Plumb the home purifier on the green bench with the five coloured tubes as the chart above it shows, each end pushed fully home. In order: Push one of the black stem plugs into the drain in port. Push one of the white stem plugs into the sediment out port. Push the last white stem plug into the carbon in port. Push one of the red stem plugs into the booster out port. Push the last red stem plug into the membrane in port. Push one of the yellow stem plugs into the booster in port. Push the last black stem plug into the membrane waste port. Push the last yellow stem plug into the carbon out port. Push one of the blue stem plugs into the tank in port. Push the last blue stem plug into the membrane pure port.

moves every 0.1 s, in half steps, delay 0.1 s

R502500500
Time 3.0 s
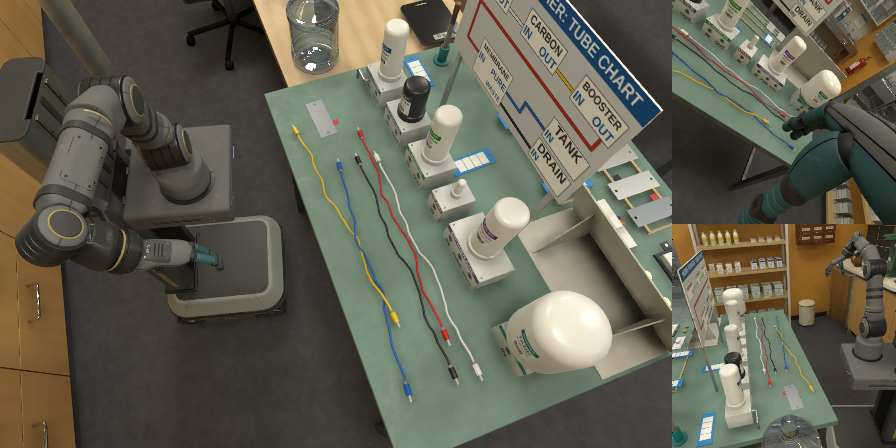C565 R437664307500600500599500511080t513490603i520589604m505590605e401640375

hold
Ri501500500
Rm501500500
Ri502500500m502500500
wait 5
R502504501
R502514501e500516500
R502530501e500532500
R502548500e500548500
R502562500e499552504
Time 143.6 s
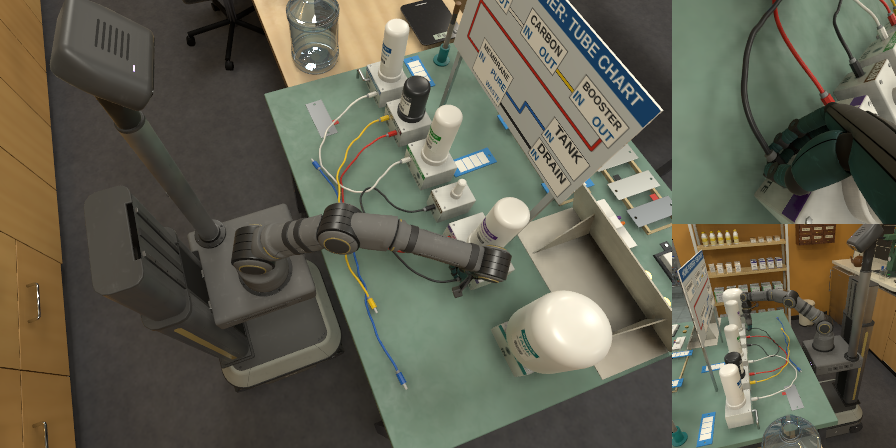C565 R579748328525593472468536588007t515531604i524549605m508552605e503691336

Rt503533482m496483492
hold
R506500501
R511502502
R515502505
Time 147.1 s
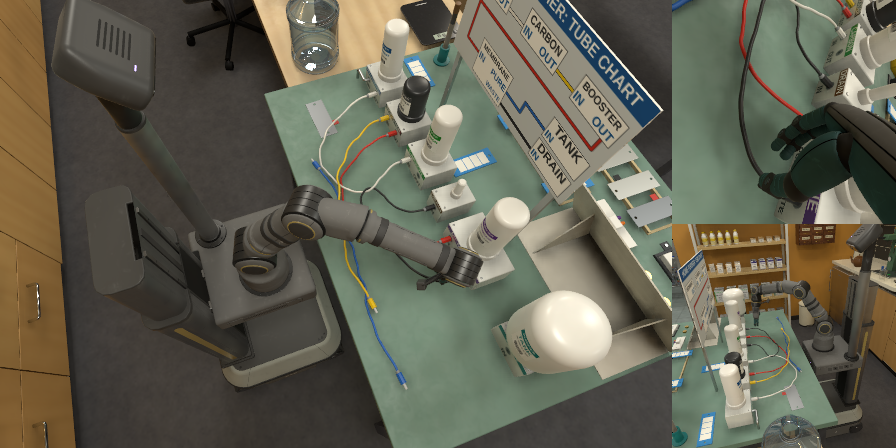C565 R559738326513596475505524597024t513521604i520558605m506558605e482673338

R406498468522568497500
R406498468521568495500
R404498469519568494500
R404498469519568492500
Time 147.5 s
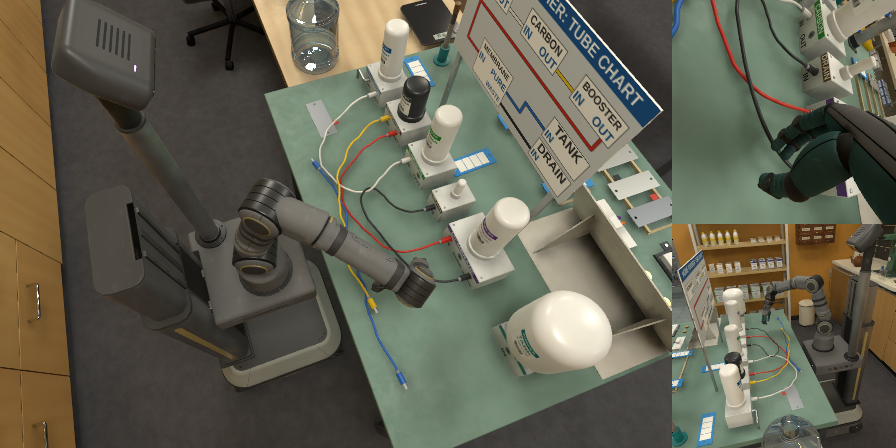C565 R543737320508598483544512589024t513521604i520558605m506558605e463666336

R406500468518566490500
R413504471516562490500
R424512474512554491500
R443522482508542492500
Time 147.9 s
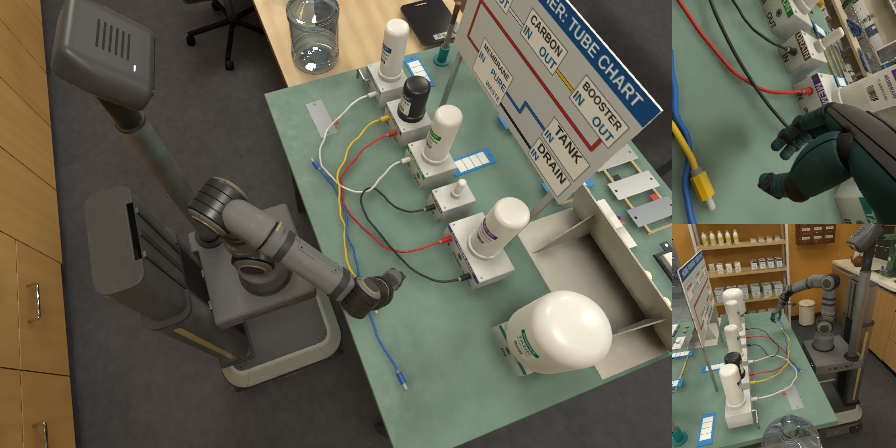C565 R528738316510599490574500567024t513521604i520558605m506558605e442666337

R462530488505528495500
R482530492
R493524496
R500514498500502500500
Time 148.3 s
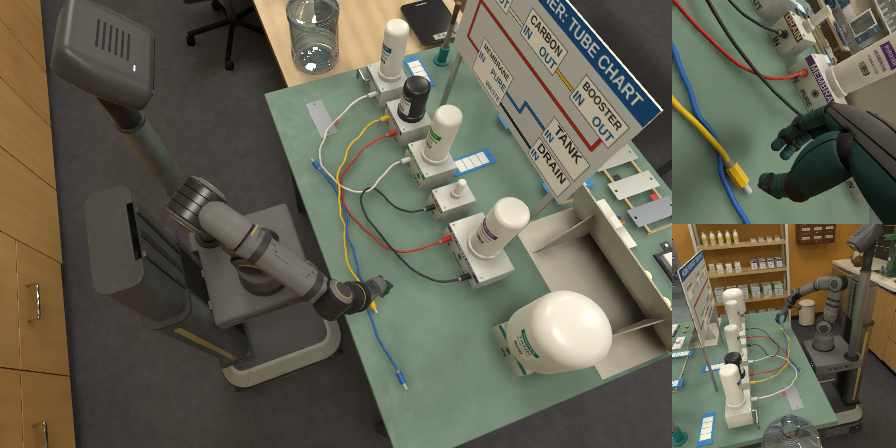C565 R523743314511599491582496558024t513521604i520558605m506558605e436667337

hold
hold
hold
R500506502500502500500
R501514504500504500500
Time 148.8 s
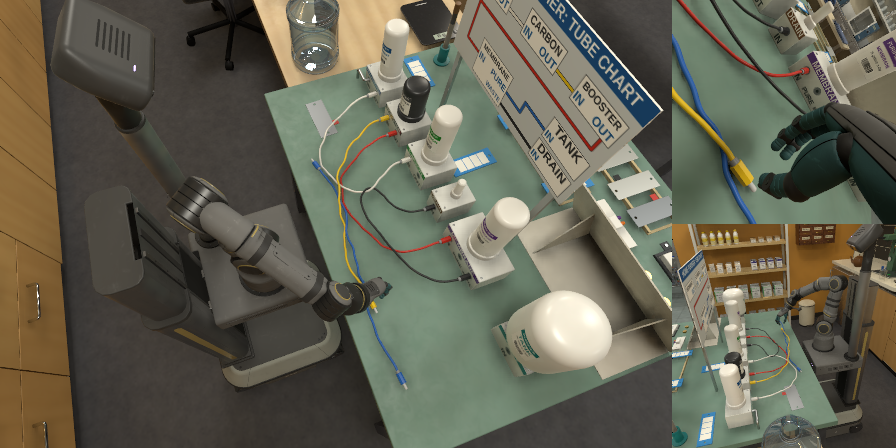C565 R523744314511599491582496557024t513521604i520558605m506558605e436667337

R499530506500508500500
R500542508500508502500
R499546506
R501542504
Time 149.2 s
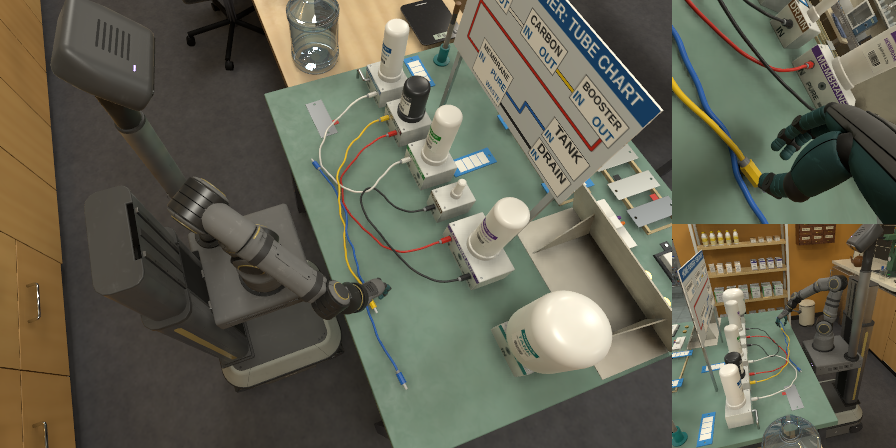C565 R522750315510599490584497554024t513521604i520558605m506558605e437667337

R504530501
R507518503
R513508505
R516504509
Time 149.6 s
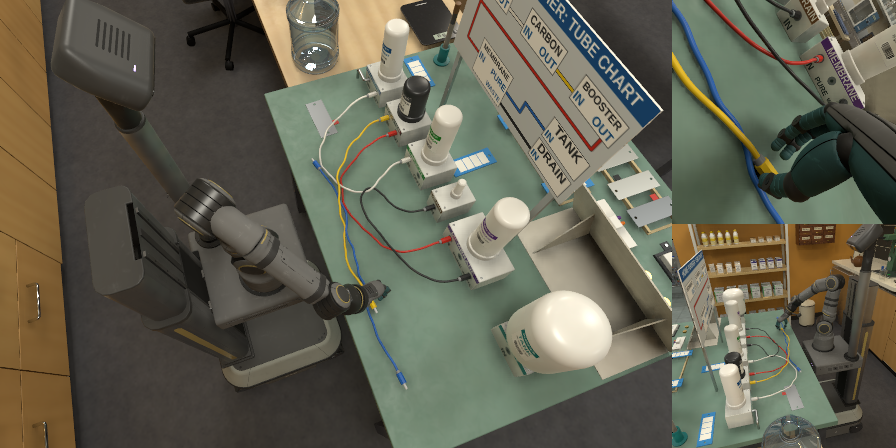C565 R523754316510599490585497553024t513521604i520558605m506558605e440666336

R518506506
R513510505
R509512502
R504510501
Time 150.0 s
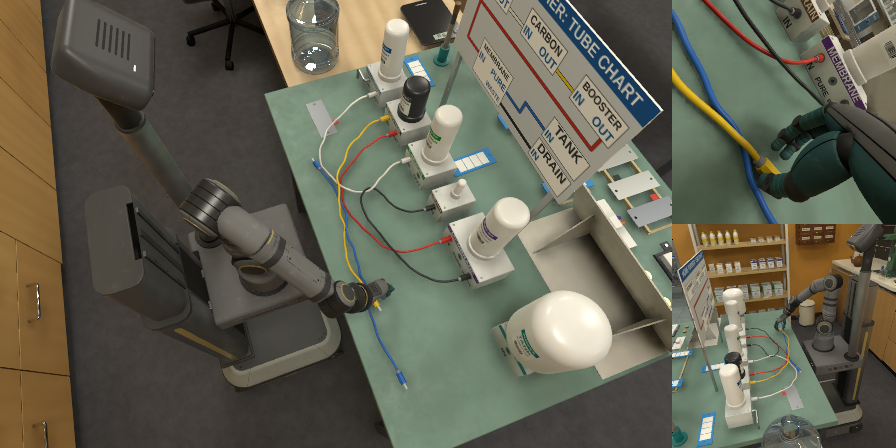C565 R525755316510599490585497553024t513521604i520558605m506558605e443666335

R502506501
hold
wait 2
Rt500501500
Rt501506499i500497500m499498500
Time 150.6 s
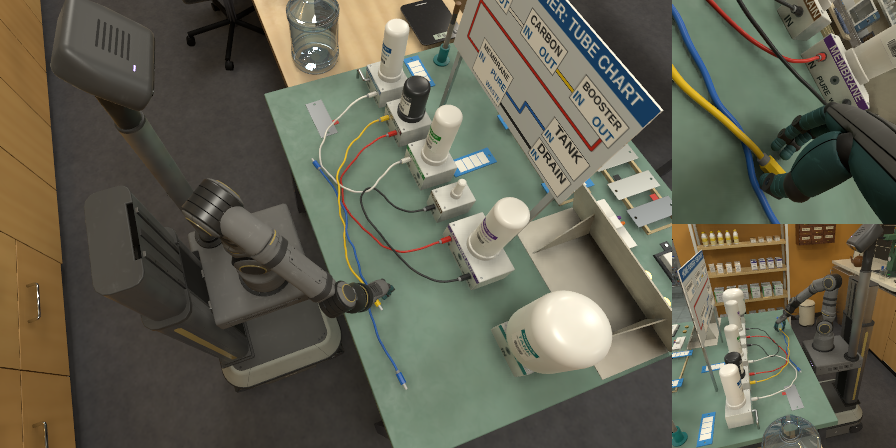C565 R525756317510599490585497553024t512521604i520558605m506558605e444666335

Rt501512497i499494499m499495499
Rt502518494i499491497m499492497
Rt502516495i499492498m500492498
Rt501509498i500495499m500495499
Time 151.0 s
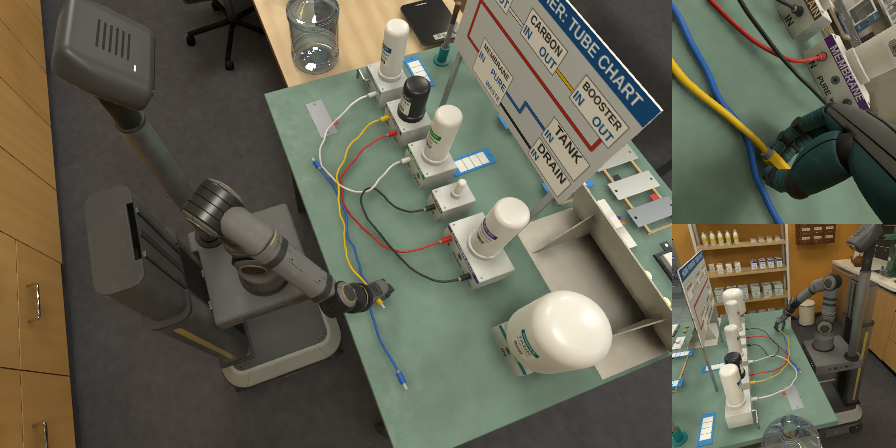C565 R525756317510599490585497553011t513530602i519553604m505554604e444666335

Rt501511497i499494499m500494499
Rt501511496i499493498m500494497
Rt501514495i499491498m500492497
hold
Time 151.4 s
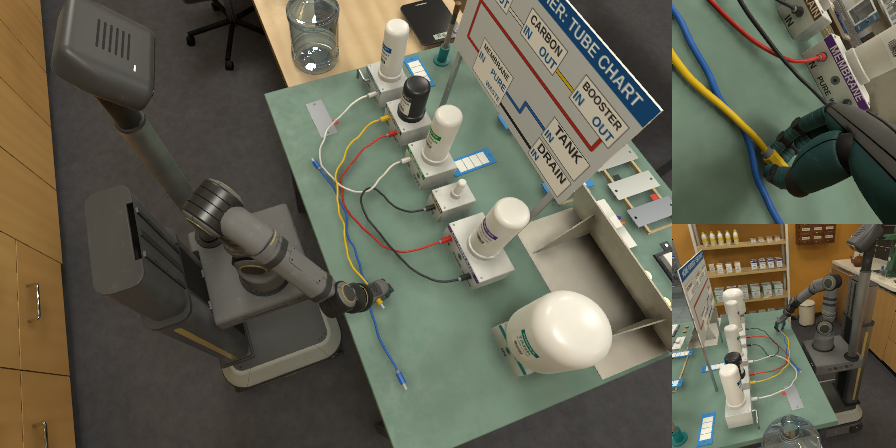C565 R525756317510599490585497553010t514530603i519553605m505553604e444666335

hold
hold
R500488500t502517493i499491497m499491497
R500474500t502519492i498490496m499490496
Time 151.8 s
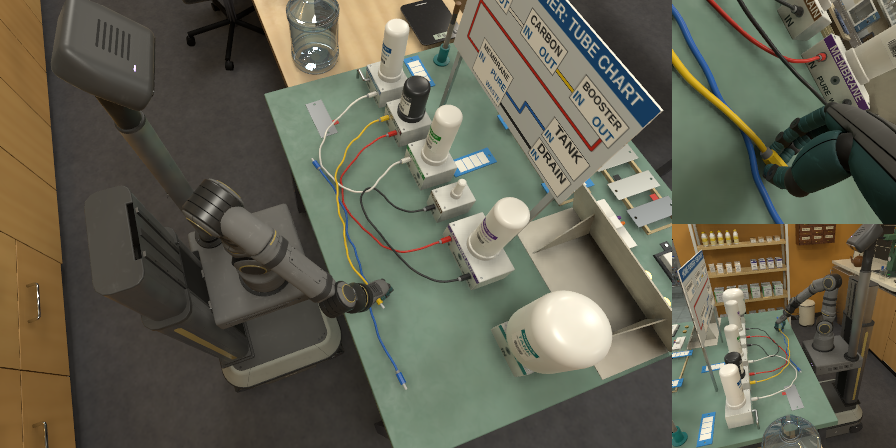C565 R525756317510599490585497553010t514530603i520552605m506553605e443666335

R500448502t502520492i498489496m499489496
R502432510500496500500t502521491
R507434529500486500500m499490496
R510448553498474500500
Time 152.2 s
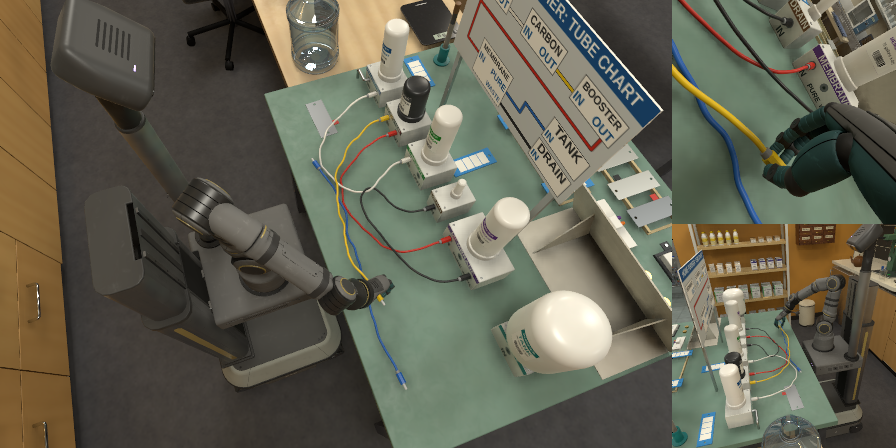C565 R526746318511599490583496555009t514530603i519552605m505552605e437667337

R515470585498458500500
R517486611498446500500
R520496631500438500500
R522500641500432502500
